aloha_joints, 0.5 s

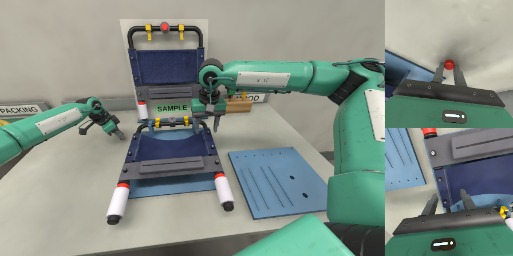R joints 115 52 -104 114 -75 89 -105, 518 -242 964, 1 0 -100, 26 97 0, 58. L joints 91 19 -101 55 -70 66 -44, 788 96 819, 9 -33 -94, 97 25 0, 25. Torso joints 508. Base. Head -22 38. Camera 136 -33 1311, 73 -29 -62, -37 -93 0
[1.581, 0.332, -1.757, 0.960, -1.216, 1.158, -0.768, 0.23, 1.999, 0.905, -1.808, 1.991, -1.304, 1.556, -1.826, 0.52, 0.508, 0.000, 0.000, 0.000, -0.377, 0.665]

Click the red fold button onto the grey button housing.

[1.622, 0.339, -1.744, 0.973, -1.207, 1.199, -0.753, 0.00, 2.000, 0.905, -1.808, 1.991, -1.304, 1.556, -1.826, 0.52, 0.508, 0.000, 0.000, 0.000, -0.376, 0.665]
